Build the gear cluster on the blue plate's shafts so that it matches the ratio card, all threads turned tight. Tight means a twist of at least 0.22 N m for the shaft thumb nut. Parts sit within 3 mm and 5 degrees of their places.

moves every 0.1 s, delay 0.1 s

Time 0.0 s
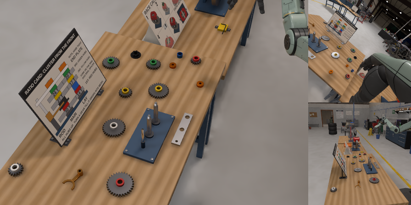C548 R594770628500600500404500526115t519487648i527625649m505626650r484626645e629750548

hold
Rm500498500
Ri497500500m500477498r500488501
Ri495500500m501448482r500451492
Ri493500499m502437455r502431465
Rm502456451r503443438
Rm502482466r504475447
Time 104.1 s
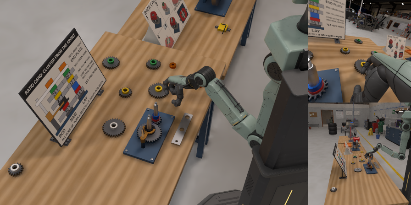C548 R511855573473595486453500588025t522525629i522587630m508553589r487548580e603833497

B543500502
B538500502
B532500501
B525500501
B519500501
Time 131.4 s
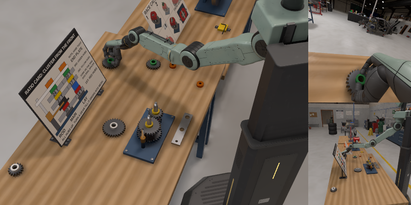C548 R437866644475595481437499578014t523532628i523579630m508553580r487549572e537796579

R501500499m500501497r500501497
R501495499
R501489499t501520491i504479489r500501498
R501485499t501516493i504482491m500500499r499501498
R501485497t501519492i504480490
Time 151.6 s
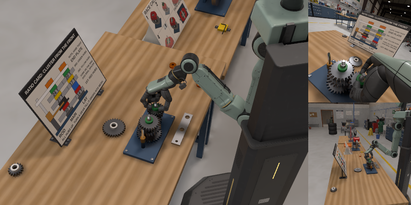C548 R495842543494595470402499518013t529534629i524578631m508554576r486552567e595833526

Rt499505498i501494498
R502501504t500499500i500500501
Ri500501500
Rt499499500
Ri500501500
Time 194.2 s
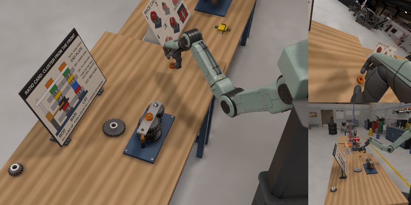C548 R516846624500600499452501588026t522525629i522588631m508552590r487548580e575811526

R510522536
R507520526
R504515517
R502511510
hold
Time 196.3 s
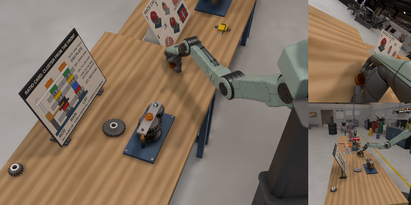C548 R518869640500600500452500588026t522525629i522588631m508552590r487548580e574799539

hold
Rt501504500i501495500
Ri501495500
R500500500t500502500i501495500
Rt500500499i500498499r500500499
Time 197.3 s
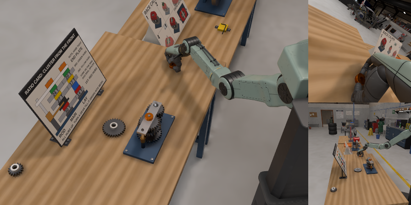C548 R518869640500600500452500588016t523531628i523580630m508552585r487548575e574799539

Ri502490497m500500496r500501497
Rm500500496r500501497
hold
Rm500500497r500501497
R501500500
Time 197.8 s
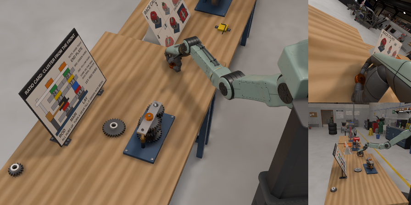C548 R518869640500600500452500588015t523531629i523580631m508552579r487549571e574799539

Ri501490496m500501498r500501498
hold
Rm500502498r500502499
hold
R500499500
R500496500
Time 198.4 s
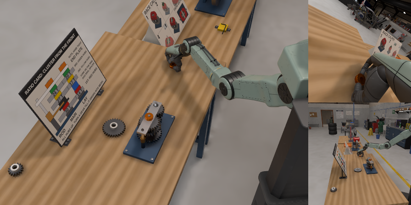C548 R518869640500600500452500588017t523531629i523580631m508554576r487552568e574800539

R500492500
R500490499500499500500
R499489497500498500500
R499489494500498500500
R497487487500496500500
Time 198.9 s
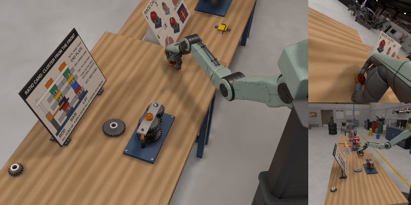C548 R518865639500600501451500587017t523531629i523580631m508554576r487552568e574801538

R494483476499493500500
R492479469499491500500
R491479462500487500500
R490479456500484500500
R490480454499483500500
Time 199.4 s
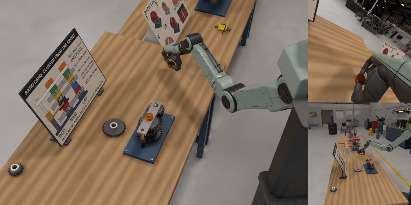C548 R515856628500600501441499581017t523531629i523580631m508554576r487552568e577810528

R489480454498481500500
R488481453499479499500
R488482453499479499500
R488483453498479500500
R489483453498479500500
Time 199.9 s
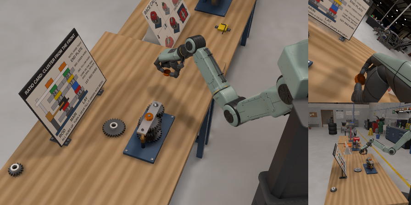C548 R509844599500600502414499552017t523531629i523580631m508554576r487552568e578817518

R489484452498480500500
R488484452499480500500
R488485452499481500500
R488486451498482500500
R488487451498484499500
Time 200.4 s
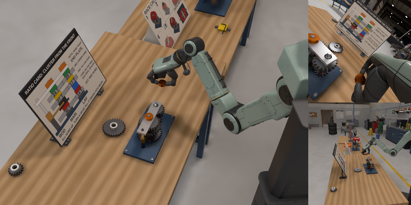C548 R503835573500600502401499516017t523531629i523580631m508554576r487552568e577820511

R488489452499487499500
R490491457499490500500
R492494465499494500500
R494497476
R496500485499499500500
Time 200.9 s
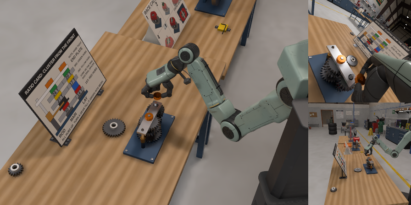C548 R497830549500600501400500494017t523531629i523580631m508554576r487552568e575822504

R498501493
hold
R500499500499500500500
hold
R500500500
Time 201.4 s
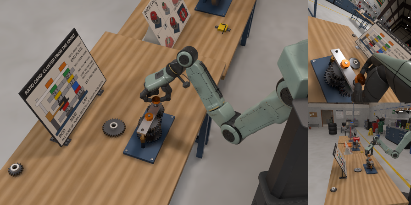C548 R496830544500600500400500493017t523531629i523580631m508554576r487552568e575823502

R500504501
R499507501
R499508500
R500509500
R501508500
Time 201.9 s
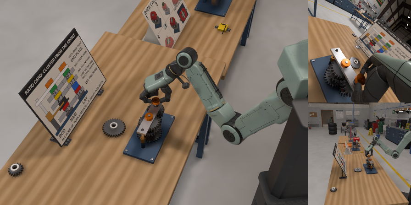C548 R496832545500600500400500493017t523531629i523580631m508554576r487552568e576823502

R501506500
R500503500
hold
hold
R500501500499519500500t499510497i502487494m500500501
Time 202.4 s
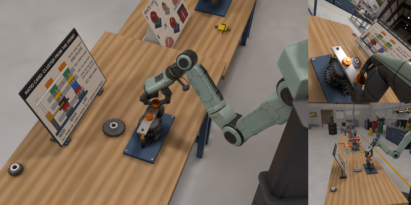C548 R496835544500600500400500493017t523531629i523580631m508554576r487552568e577824501

R501501500499537500500t500517493i504481490r500499501
R501501500500542500500t501522491i505477488
R501500500500542499500
R500500499500542499500t502523490i501476487r500500499
R499501497500542499500t505523490m500500499
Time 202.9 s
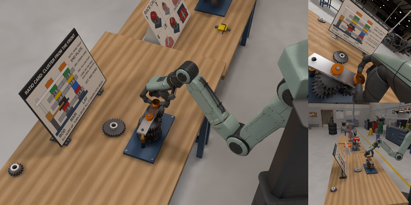C548 R496835545499600499418500558015t519532629i534578631m508554576r487551568e580827491

R500500499500541499500
R500500500500541499500
R500500500500535499500t501514495i503485493
R500499499500519499500t499503499i501497499
R503499504500504499500t498500500i500501500m500500501
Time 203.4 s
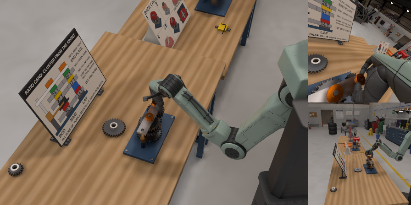C548 R496834544499600500475500597016t523531629i524580631m508554576r487551567e573826486

R511499514500495499500t499499500
R507499517500490500500t499499499i500501500
R481500506499489500500i500502500
R466501490499489500500t501500498i500503500
R479501477500488501500t506502497
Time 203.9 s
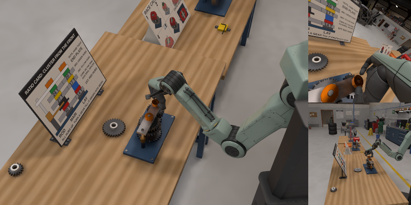C548 R495834546500600499463501593024t517524632i524582631m508554576r487551567e573826488

R506502480500489500500
R534500500500489500500t501502499i499501499m500499505r500498505
R537498520500488501500m500498509r500499506
R514499530499489500500t500501500r500499506
R484500521500489500500i500495498r500499504
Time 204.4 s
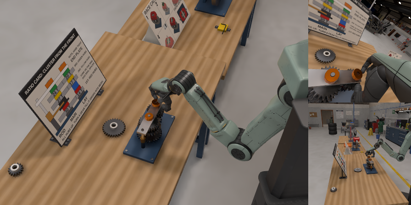C548 R502834546500600500443500582021t522529628i523586631m508552583r487550573e580829486

R465501494500489500500i500498500m500500503r500499504
R469501473500489500500i500499500m500500503r500499504
R489500468501489501500t510505499
R512502483501489500500t507506497i500501500
R530502512500489500500t501502499m500500501r500500501
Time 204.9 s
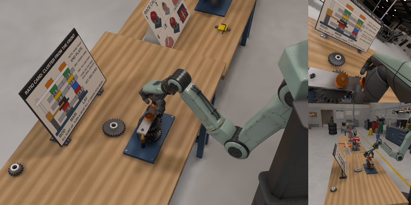C548 R493834539500600500427500568020t522529629i523583630m508552588r487548578e577827488

R527500532499489501500t499500500
R504501533499490500500i500494499m500500501
R479500514499489500500i500494499
R469500482500489500500i500499500
R479500463501489500500
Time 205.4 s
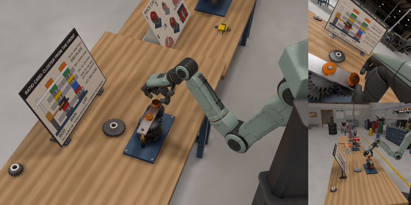C548 R496835550500600499415500552020t521528629i523583630m508552589r487548579e579827494

R501501465500489501500t510504499
R516502487500489500500t510505497
R522502521500489500500t503501499
R514501540499489500500t500499500r500500501
R494501532499490499500t498499501
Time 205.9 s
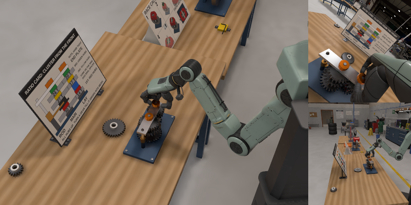C548 R498834545499600500405499530022t524530628i523589632m508552589r487548579e582828492

R477500507500490500500i500495499
R478500474501489500500i500499499
R493500458500491500500
R511501466499495501500t509504498i500501500
R520502493t507505497
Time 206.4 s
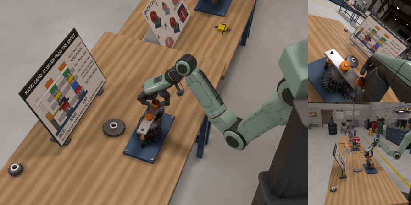C548 R494834542500600499401500512023t517525631i523583630m508552589r487548580e577825497

R517502527t502502499
R505501541t500500501
R488502532t499499501i499494499
R477500504i500494499
R481499472i500499500
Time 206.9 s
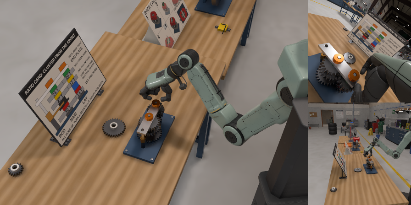C548 R496835551500600499401500511020t523529629i522584630m508552589r487548580e577824501

R496500458
R513502465t509504498
R519502491t509505497
R516501526t502502499
R511501541
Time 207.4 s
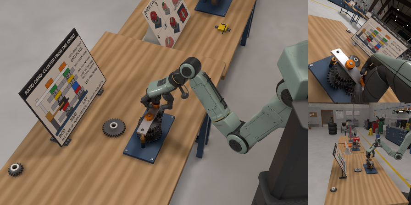C548 R498835540499600500401499510020t523529628i523585631m508552589r487548580e581827494

R508502530t499500501
R505500510i501493498
Rt499499500i500498499
hold
R499501499i500501501
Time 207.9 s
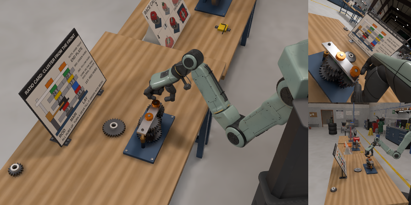C548 R501835550500600499401500511019t523529629i523583630m508552589r487548580e580825500

hold
R500501500
hold
hold
hold
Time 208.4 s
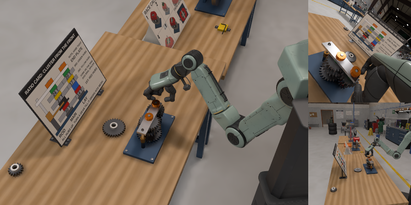C548 R500835550500600499401500511020t522529628i523583631m508552589r487548580e580825500

hold
R485500502
R471500499
R476500479
R491500461
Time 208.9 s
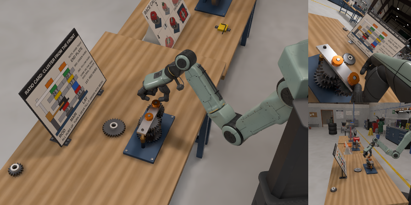C548 R493835550500600500401500511021t519528629i523583631m508552589r487548580e576824501

R509501462t508502499
R519503478t512505498
R517502514t506503499
R509501541t502500500
R493501538t500499500
